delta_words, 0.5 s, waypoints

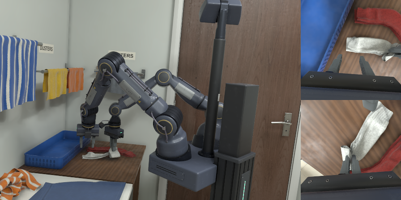R -170 493 1507, 0 100 1, -75 -1 66, 5. L -300 462 1441, -8 94 34, 97 0 24, 48. Base. Camera 552, 1 13 99, 100 -8 0

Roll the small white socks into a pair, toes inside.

R right 36 down 19 near 31 tipaway 0 close 5 L right 0 tipaway 0 B500500500
